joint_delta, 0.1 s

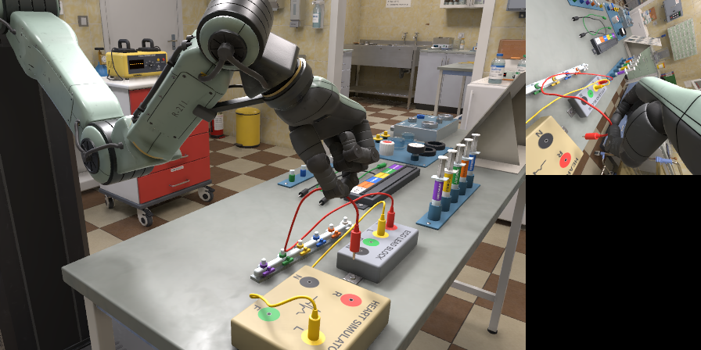R joints 0 50 81 43 -105 -88, 767 142 160, 46 8 -88, -17 98 0, 0, tips 21 47 129, 25 62 131, 8 54 77, -13 51 68. Torso joints 498. Base. Camera 1053 -318 375, -66 68 -33, 72 70 1

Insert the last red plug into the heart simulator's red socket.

R502500498501501497500t501505497i501495497m500500500r500500500 B500500500
